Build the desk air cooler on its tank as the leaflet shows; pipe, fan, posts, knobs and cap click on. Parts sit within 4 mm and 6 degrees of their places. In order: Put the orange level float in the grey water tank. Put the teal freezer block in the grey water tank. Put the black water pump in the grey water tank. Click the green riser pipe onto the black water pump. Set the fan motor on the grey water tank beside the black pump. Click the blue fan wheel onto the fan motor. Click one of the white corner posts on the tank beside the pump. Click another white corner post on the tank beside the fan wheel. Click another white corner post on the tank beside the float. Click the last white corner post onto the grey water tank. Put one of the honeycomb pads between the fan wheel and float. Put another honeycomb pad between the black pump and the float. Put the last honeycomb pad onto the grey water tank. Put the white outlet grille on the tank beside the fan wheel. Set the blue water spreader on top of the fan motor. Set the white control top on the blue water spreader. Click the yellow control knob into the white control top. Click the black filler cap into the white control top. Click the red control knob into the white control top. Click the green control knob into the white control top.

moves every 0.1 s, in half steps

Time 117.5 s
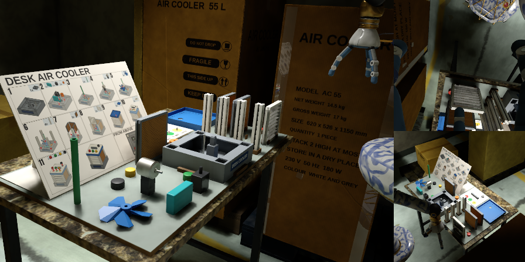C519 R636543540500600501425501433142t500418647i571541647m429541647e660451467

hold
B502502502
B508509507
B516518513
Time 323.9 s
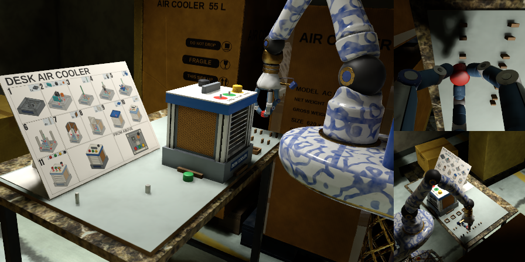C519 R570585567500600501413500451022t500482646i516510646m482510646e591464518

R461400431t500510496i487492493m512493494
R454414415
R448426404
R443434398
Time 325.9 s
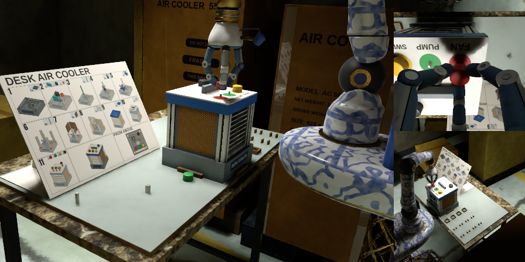C519 R519545475501600499413500451022t500482646i516510646m482510646e595452479

R500508500t500509496i490493495m510495495
Rt500507497i492494496m508496496
hold
R500500500t500510496i489492495m512494495
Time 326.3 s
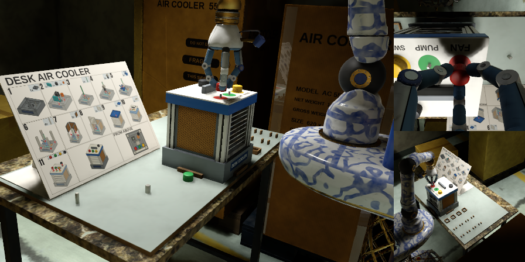C519 R519546475501600498413500451022t500482646i516510646m482510646e594452479

R500502500t500518491i479487487m521488487
R500504500501502503500t500525485i470482478m530483479
R500508500i469482477
R502510501500500500500
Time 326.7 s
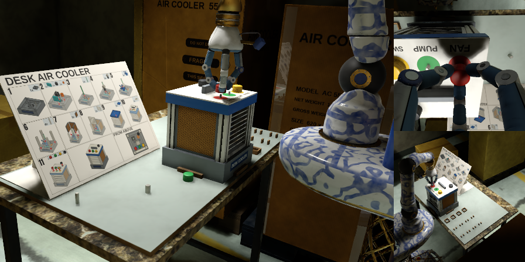C519 R519547475500600499412499452020t500484645i516509646m483510645e594452479

R500512500m529482479
R500512500
R500510500
R500510500
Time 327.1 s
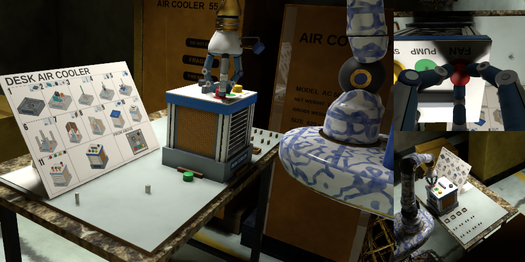C519 R519550475500600499412499452020t500484645i515509646m483510645e593452479

R500510500
R500510500
R500512500t500525485i468481476m531481477
R500516500t500528482i465479471m534480472
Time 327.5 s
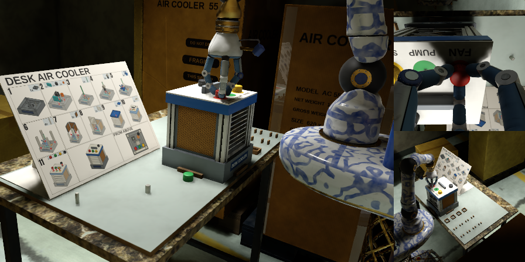C519 R519551475499600499412499452020t500484645i515509646m483510645e593452480

R500520500t500531479i462478466m537478467
R500524500t500533477i461477463m539478466
R500528500i461477464
R500528500
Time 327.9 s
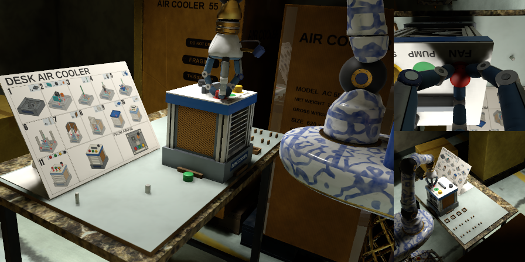C519 R519551475499600499412499452020t500484645i515509645m483510644e592452480

hold
R497502501
hold
R498504499500500500500
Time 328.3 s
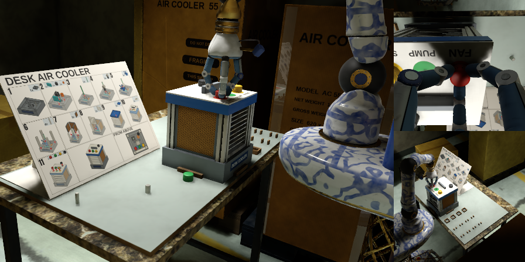C519 R519551475500600499412499452019t500484645i515509645m483510645e593452480

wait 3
R499502502t500518491i477487486m522487487
R499500502t500499500i499500500m501500500
R500500500i501500500m499500500
Rt500499500i501500500m499500500
Rt500499499i501500499m499501499
Rt500498499i501501499m499501499
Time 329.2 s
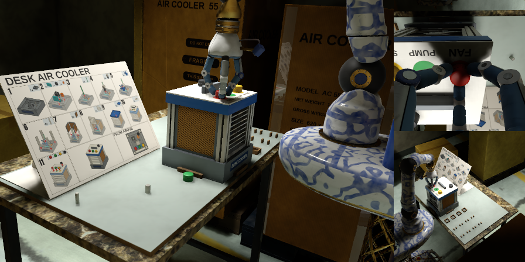C519 R519551475500600499412499452025t500481646i518511646m481511645e593452480

Rt500490500i508505500m492505500
R502496501t500489501i511506501m491505501
R500478500i508504501m494503501
R496458499500502500500t500496501m498501501
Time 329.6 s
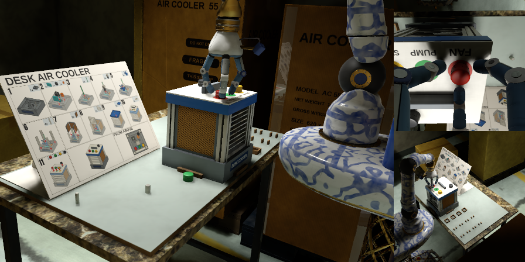C519 R519550475500600499412499452043t500471646i525515646m474515646e594452479

R481454489503508497500
R465460474508516495500
R447474459515528493500
R437486451520540492500
